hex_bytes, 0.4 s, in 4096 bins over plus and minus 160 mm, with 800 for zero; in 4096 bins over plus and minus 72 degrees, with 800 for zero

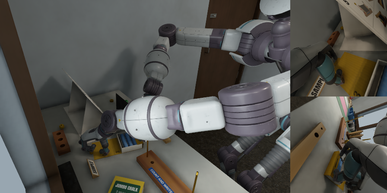R -26 576 694, -58 79 -20, 33 0 -94, 38, tips 22 18 143, 22 98 145, 8 54 93. L -221 619 612, -3 100 0, 97 3 -24, 27, tips 24 -26 133, 24 -93 136, 8 -54 93. Base. Camera 1400, 1 46 89, 100 -2 0

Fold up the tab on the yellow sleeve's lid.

800800800800800800AAB7F78107FF80080080080080080082483D7D78B07FE801D497F87BC7E980B8147FA80D80D7CB800800800
